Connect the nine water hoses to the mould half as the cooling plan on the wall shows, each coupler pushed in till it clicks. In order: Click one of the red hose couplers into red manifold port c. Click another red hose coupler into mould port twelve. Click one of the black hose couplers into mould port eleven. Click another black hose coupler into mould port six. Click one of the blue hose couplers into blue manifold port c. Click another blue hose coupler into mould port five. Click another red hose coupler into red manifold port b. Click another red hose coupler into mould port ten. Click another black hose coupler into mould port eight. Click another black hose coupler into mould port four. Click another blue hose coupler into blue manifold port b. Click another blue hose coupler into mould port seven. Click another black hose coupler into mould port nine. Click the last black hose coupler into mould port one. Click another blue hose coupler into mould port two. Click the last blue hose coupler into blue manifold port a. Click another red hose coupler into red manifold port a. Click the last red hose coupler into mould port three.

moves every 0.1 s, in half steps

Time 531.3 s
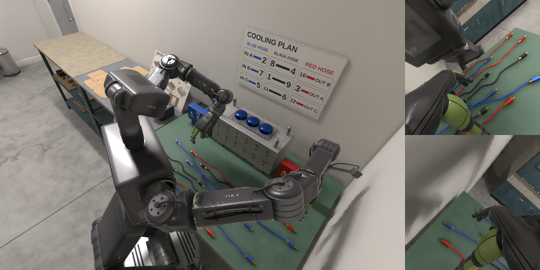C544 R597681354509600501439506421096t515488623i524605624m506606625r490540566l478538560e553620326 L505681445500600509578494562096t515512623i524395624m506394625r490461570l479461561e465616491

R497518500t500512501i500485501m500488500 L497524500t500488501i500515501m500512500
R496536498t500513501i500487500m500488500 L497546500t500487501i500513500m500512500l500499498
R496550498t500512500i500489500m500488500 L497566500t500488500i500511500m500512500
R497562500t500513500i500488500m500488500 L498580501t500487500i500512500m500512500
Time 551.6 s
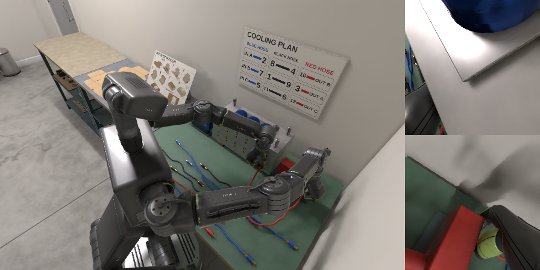C544 R616707383477594525559534427009t512536624i523560625m505560626r490543556l478542551e554638341 L578709420541585467563447443009t513466624i523440626m506443625r490458556l478459551e504648448

R506496513 L510496515502500496500
R500496507503498498500 L504496509502502496500
R497496502503496498500 L499496506502504496500
R496496501 L497498502
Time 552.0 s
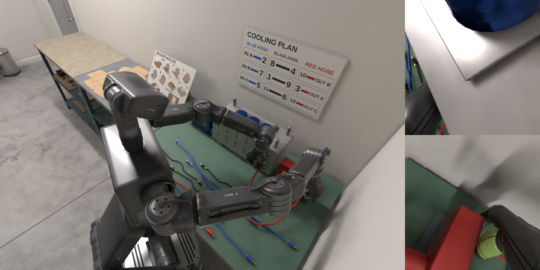C544 R615707383478594526560534427009t512536624i523560625m505560625r490543556l478542551e555637338 L577709420542585467561447441009t514466624i523440626m506443625r490458556l478459551e504647450

R496496501 L497496502502502499500
R496496501 L497496502
hold
hold
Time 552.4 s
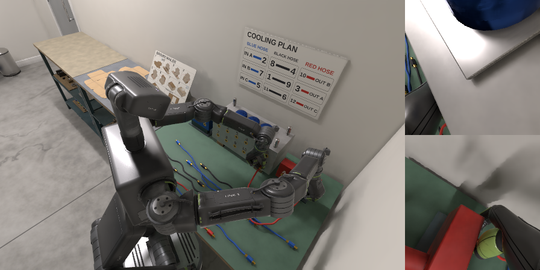C544 R615707383478594526560534428009t513536624i524560625m506560625r490543556l478542551e555637336 L577709420542585467560447440009t514466624i523440626m506443625r490458556l478459551e504647450

Lt504472489r500499500
Rt504517493i499493497m500492496r500499502l500499501 Lt503483494i499508497m500507496r500501502l500501501
Rt502499499i500503499m501503499r500499503l501499504 Lt501500499i500497499m500495499r500502506l501502505
Rt502489500i500509500m501509500r500499506l501497508 Lt501509501i501491500m500489500
Rt501488500i500509500m500510500r500499505 Lt501511500i501491500m500488500
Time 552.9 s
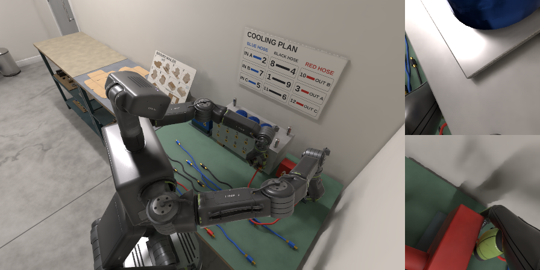C544 R615707383478594526560534428012t514534624i524562625m506562625r490542558l478541553e555636336 L577709420542585467560447440013t514467624i523438625m506440625r490459560l479460554e504647450

Rt501489500m500508500 Lt501510500i501492500m500490500r500500502l500500502
Rt500496500m500503500r500500502 Lt500504500i500497500m500496500r500500502l500500502
Rm500499500r500500502l501500501 Lm500500501r500500502
R493494497i500499500m500499500 L494492499502500499500t500499500i500501500m500501500r500500502l500500502
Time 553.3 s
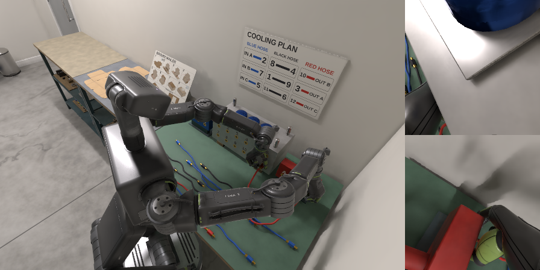C544 R615707383478594526560534428032t515523624i524570625m506570625r490541563l478539559e555636336 L577709420542585467560447440032t515477624i524430625m506429625r490460564l479461557e504647450

R488480494502502499500r500500502 L487478495503498498500t500499500i500501500m500501500r500500502
R481464487502504496500 L478462489503494498500r500500502l500500502
R470452477503506493500 L461448483504488499500
R457448469501508494500r500499501 L449442482508480501500
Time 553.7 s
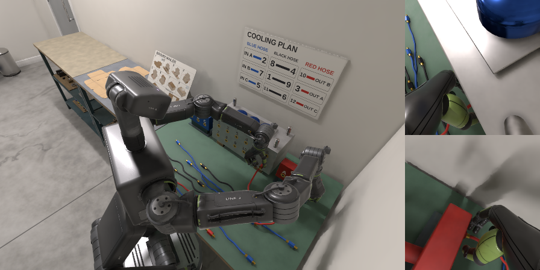C544 R613702381480594528560534427030t515524624i524569625m506570625r490541565l479539560e555631328 L575704418544585470562448441030t515476624i524431625m506430625r490460566l478461559e503642453

R438450463500514493500 L436448486508472504500
R426458464497522492500 L431460492507468510500
R427462476491528491500e485460469 L431474499505466511500
R434462490490530492500 L436486506505464511500
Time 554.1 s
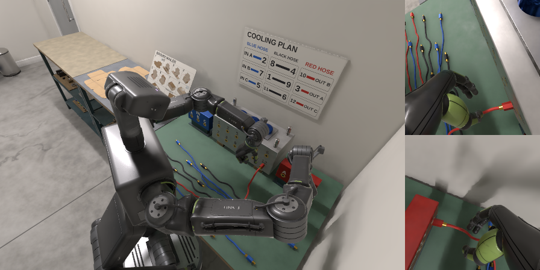C544 R599691373492596528550528418030t515524624i524569625m506570625r490540566l479539560e552622315 L560694416545588487577454455030t515476624i524431625m506430625r490460566l478461560e501637458

R442462504490532492500 L439496511505464514500
R448464510490532492500 L442500511503464515500e494492512
R451466510488532494500 L444502510502464513500e492482513
R453472506488528494500 L445504512502464513500
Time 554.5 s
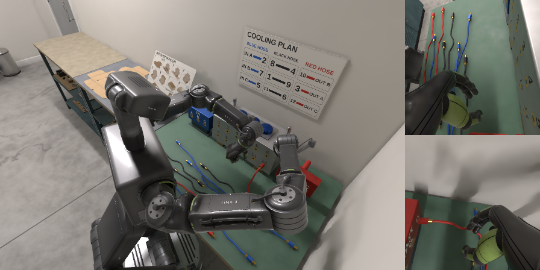C544 R588684373504598521530519407030t515524624i524569625m506570625r490540566l479539560e550616318 L547694419538592501590463477030t515476624i524431625m506430625r490460566l478461560e499635461

R461480503491522494500 L446506513502466513500
R472488502495516496500 L447510515499466513500
R484494501 L448510517499466513500
L449512518499464513500
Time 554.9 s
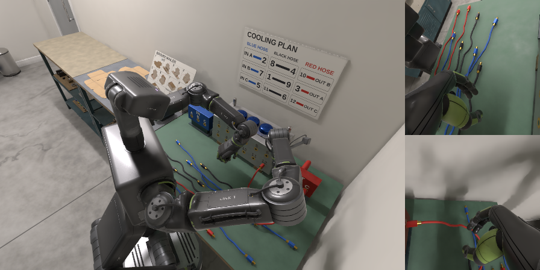C544 R582682374510598516519514403030t515524624i524569625m506570625r490540566l479539560e549614321 L536696423528595510596472501030t515476624i524431625m506430625r490460566l478461560e496636467

L449514518498464514500
L448518517496466512500
L448522517496466512500
L447526518495464513500
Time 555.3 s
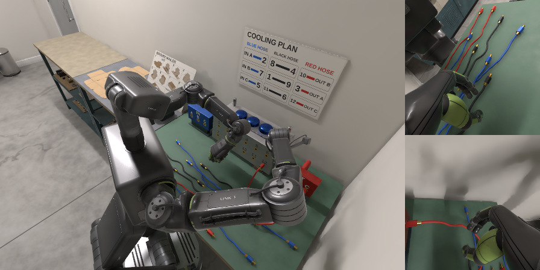C544 R582682374509598516520514403030t515524624i524569625m506570625r490540566l479539560e549614321 L525700426516598514594481527030t515476624i524431625m506430625r490460566l478461560e491640475

L448534520494464512500
L449540518494466509500
L456542514494472509500
L464540511496476508500
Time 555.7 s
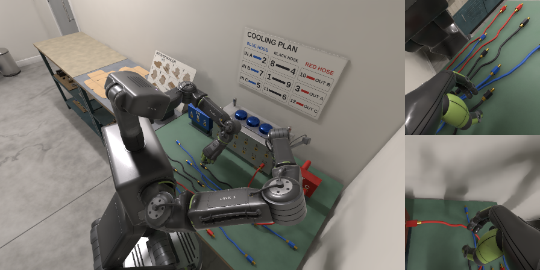C544 R582682374509598516520514403030t515524624i524569625m506570625r490540566l479539560e549614321 L514709430505599512586489550030t515476624i524431625m506430625r490460566l478461560e483646484

L473534507496484505500
L483524504497490502500
L491512501
hold
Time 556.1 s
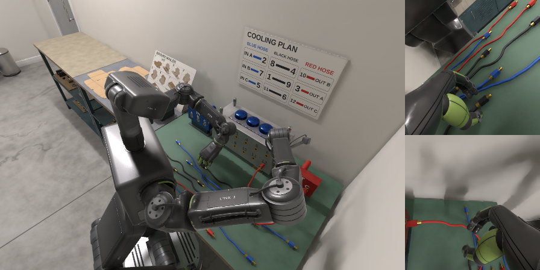C544 R582682374509598516520514403030t515524624i524569625m506570625r490540566l479539560e549614321 L510715431502599510581493558030t515476624i524431625m506430625r490460566l478461560e479650487

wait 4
L499498498
hold
L499498498
hold
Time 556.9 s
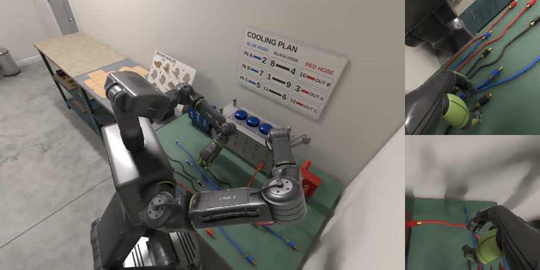C544 R582682374509598516520514403030t515524624i524569625m506570625r490540566l479539560e549614321 L510715431502599510582493557030t515476624i524431625m506430625r490460566l478461560e479650487

hold
Re503494505 L490504497t500499500
L484512494t500494499i499503499m500503499r500500499l501500499
L487524495t499500500i499500500m500501500r499500500l501500500
